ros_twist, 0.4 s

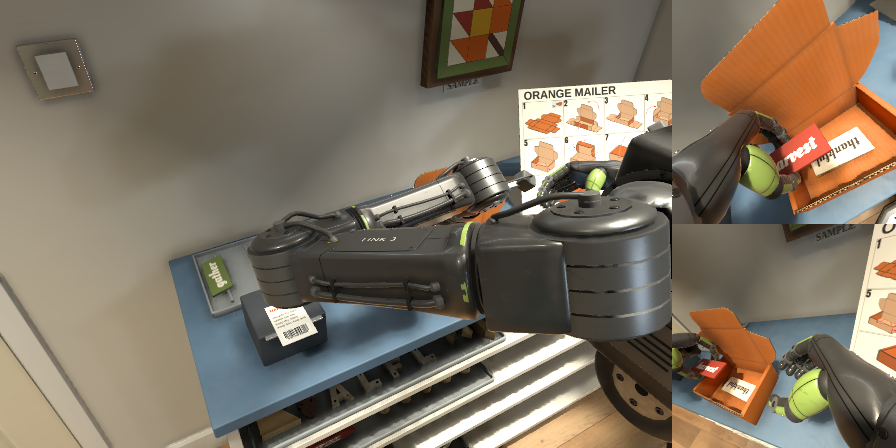R 365 -168 140, -2 81 -58, 100 3 0, 37, tips 15 21 124, 21 72 126, 3 72 126, -12 72 122, -27 75 109. L 391 86 103, -1 0 -100, -100 8 1, 40, tips 15 -18 124, 24 -73 125, 7 -73 125, -10 -42 56, -22 -42 51. Base. Camera -116 514 620, 75 -33 -58, -42 -90 -4

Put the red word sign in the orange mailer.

right_twist: {linear: {x: 0.000, y: -0.003, z: -0.001}, angular: {x: 0.00, y: 0.00, z: 0.00}}
right_gripper: {position: 0.037}
right_thumb: {thumb_x: 0.000, thumb_y: 0.000, thumb_z: 0.000}
right_index: {index_x: 0.000, index_y: 0.000, index_z: 0.000}
right_middle: {middle_x: 0.000, middle_y: 0.000, middle_z: 0.000}
right_ring: {ring_x: 0.000, ring_y: 0.000, ring_z: 0.000}
right_little: {little_x: 0.000, little_y: 0.000, little_z: 0.000}
left_twist: {linear: {x: -0.012, y: -0.109, z: -0.109}, angular: {x: 0.00, y: 0.00, z: 0.00}}
left_gripper: {position: 0.025}
left_thumb: {thumb_x: 0.000, thumb_y: 0.000, thumb_z: 0.000}
left_index: {index_x: 0.000, index_y: 0.000, index_z: 0.000}
left_middle: {middle_x: 0.000, middle_y: 0.000, middle_z: 0.000}
left_ring: {ring_x: 0.000, ring_y: 0.000, ring_z: 0.000}
left_little: {little_x: 0.000, little_y: 0.000, little_z: 0.000}
cmd_vel: {linear: {x: 0.000, y: 0.000}, angular: {z: 0.000}}
